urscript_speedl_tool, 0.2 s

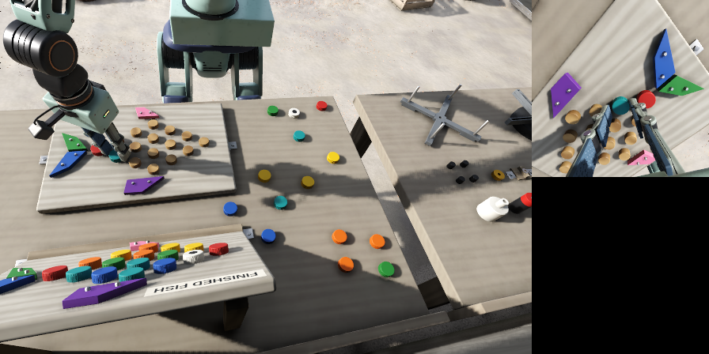R -277 585 433, 5 99 12, -95 1 32, 35. Base. Camera 639, 11 83 55, 99 -13 0

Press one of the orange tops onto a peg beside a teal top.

speedl(in_tool([0.001, -0.092, -0.070, -0.01, 0.03, -0.01]), a=5)
rq_move(166)
set_base([0.000, 0.000, 0.00])
